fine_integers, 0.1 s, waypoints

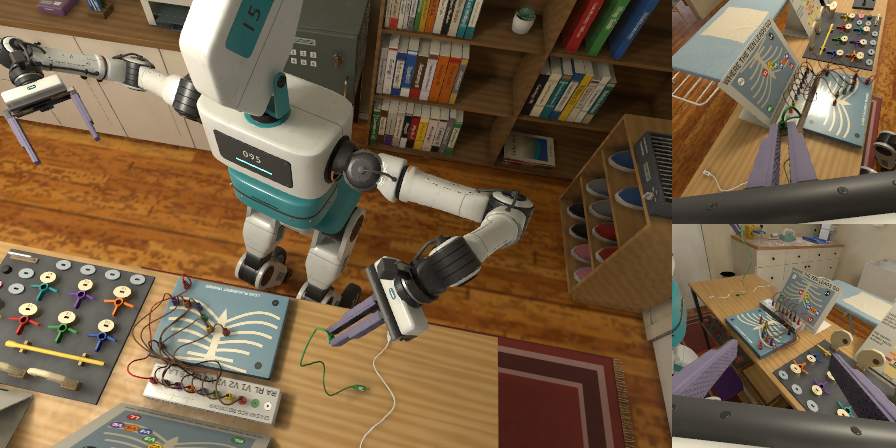R 309 -431 353, 42 79 -44, 88 -47 0, 128. L 413 359 386, 49 -49 -72, -70 -71 0, 11. Base. Camera 639 459 1145, -48 -24 -84, -47 88 2
30890,-43147,35272,-19567,-11759,-12193,12800,41325,35948,38593,24769,-10207,9986,1079,0,0,0

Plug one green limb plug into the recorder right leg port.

30947,-43088,35268,-19567,-11753,-12191,12800,42353,32159,35011,23893,-11314,9752,0,-25,-2,-4
